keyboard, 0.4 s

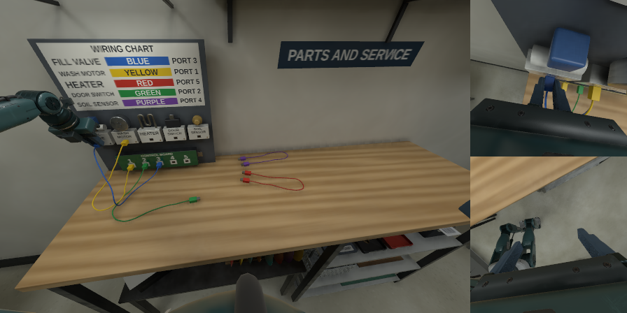R 391 186 127, 0 100 0, 100 0 -7, 110. L -531 311 518, -7 88 48, 99 0 13, 17. Base. Head 4 36. Camera 489, 0 59 81, 100 0 0

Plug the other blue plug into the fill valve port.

L> f1 s5 x17
